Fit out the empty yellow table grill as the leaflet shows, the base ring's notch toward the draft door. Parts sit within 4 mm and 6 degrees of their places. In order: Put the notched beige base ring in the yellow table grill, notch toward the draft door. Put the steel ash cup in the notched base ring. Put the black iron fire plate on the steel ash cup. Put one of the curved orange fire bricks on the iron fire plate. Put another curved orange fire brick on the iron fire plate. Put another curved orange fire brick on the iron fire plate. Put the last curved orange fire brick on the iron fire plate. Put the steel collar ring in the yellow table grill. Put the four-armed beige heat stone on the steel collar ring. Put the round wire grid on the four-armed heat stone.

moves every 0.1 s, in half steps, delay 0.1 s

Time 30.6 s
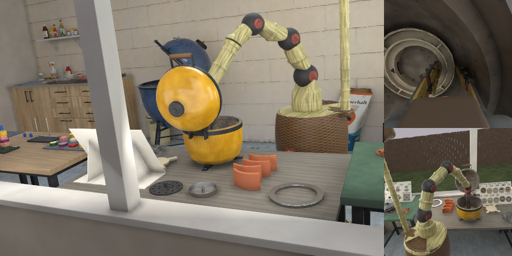C514 R505645700496600494460492409048e577503736

R501448501
R503430503
R504416507
R507410513
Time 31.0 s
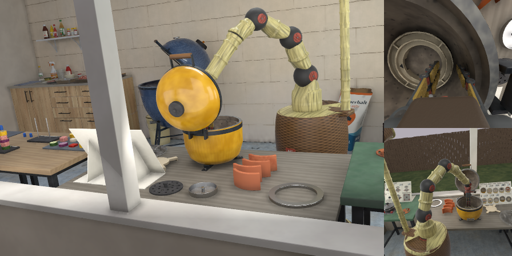C514 R505632701495600493459492409048e582496739

R510422516
R507440513
R507462510
R503482506
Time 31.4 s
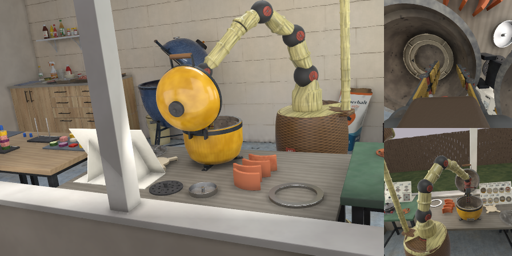C514 R506619704495600493459492409048e588490743

hold
hold
hold
R513484496501502501500
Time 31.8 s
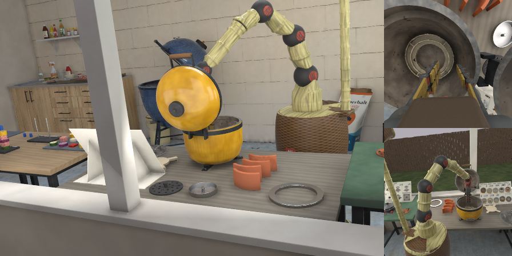C514 R506619704496600493459492409048e588490743

R525470489501506504500
R544450473503508508500
R559440458504510510500
R569440442506512511500
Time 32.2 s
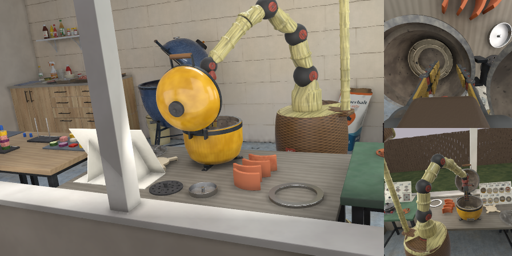C514 R514610699490599496455492411048e599484743

R574454429506512511500
R569472417506510511500
R565486409506510511500
R557500404507510510500
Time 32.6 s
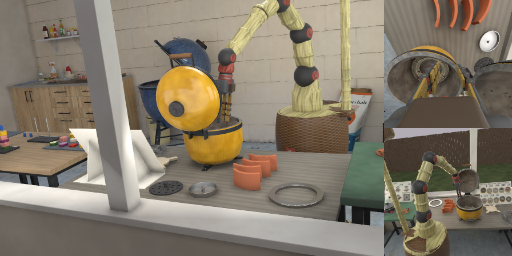C514 R528604682481598501449491415048e610481738

R551506401507508510500
R542514398507506510500
R535520397504506510500
R521526397506506508500
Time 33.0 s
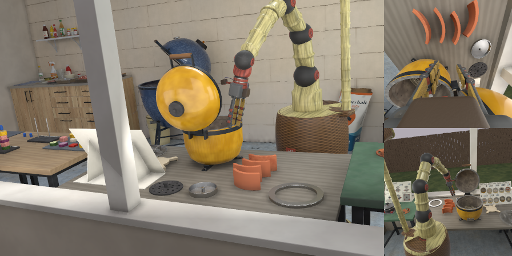C514 R537607660474596508445492417048e611485725

R507530397504504507500
R486536398504502504500
R467540405504500501500
R448544417504500499500
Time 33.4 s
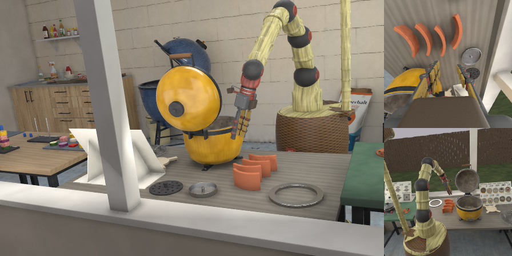C514 R535615638471595514443494418048e605498706

R432548429503498497500
R418548443501498496500
R411550456499500496500
R407552469499502496500
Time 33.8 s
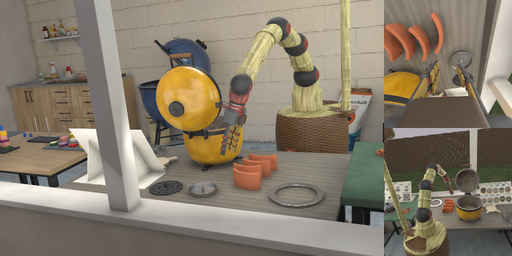C514 R520626625474595517443499418048e593517693

R408558479499502496500
R421564489497500497500
R438568500
R460556508497500500500
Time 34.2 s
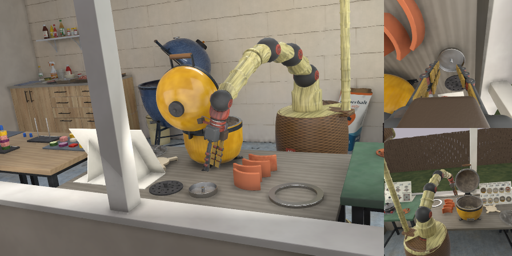C514 R504640621478596517442501419048e581536687

R477538511
R490516507
R497504506
hold
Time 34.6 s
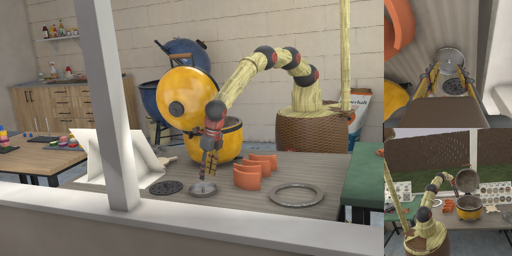C514 R501645622478596517441500419048e579540687

hold
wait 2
R500496506
R499496507
hold
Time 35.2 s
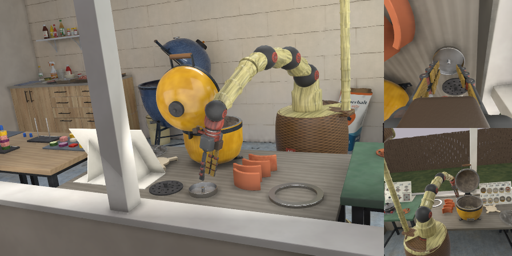C514 R501645622477596516442500419048e579540687

hold
hold
R497506503
R493518504
